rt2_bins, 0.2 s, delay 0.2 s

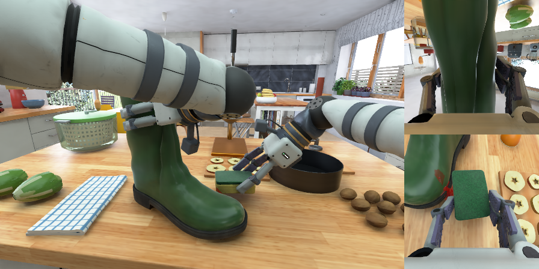R 602 -31 955, 10 66 -75, 99 -2 12, 64. L 560 190 1113, 57 78 -26, -81 59 0, 85. Camera 156 13 1187, 96 13 -26, 14 -99 0

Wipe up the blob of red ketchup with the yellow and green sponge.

0 128 128 128 128 128 128 186 128 128 128 128 128 128 91
